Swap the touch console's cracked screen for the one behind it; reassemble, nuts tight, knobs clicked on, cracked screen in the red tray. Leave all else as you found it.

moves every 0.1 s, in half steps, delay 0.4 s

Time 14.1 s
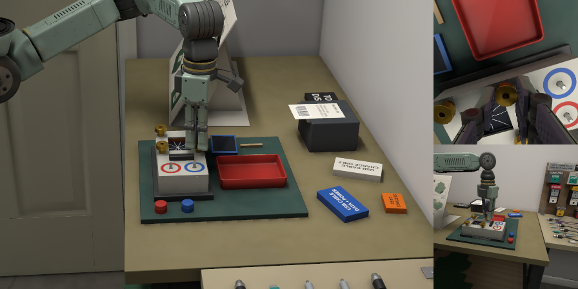C528 R495660573500600500490500400022e453610652

R502500500500374500500e504506498
R502500500502382500500e500498498
R502500500502424500500
R500500502500468500500
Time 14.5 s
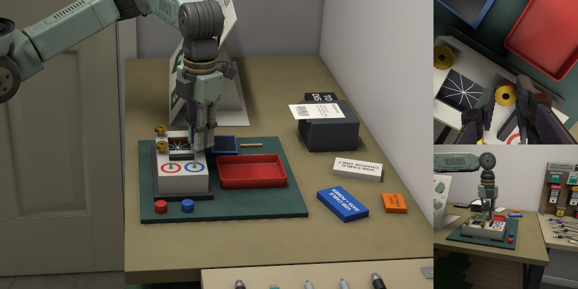C528 R495660573500600500579500438022e453610653

hold
hold
R500500500502502500510
R500500500502510500509
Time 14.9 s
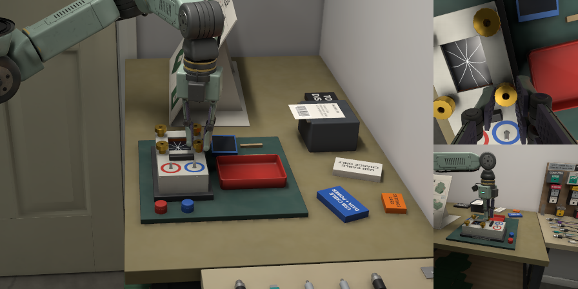C528 R495660573500600500599500490022e453610652

R500500502500552500500
R500500502500596500500
R500502500500620500500
R500502498500628500500e518544499
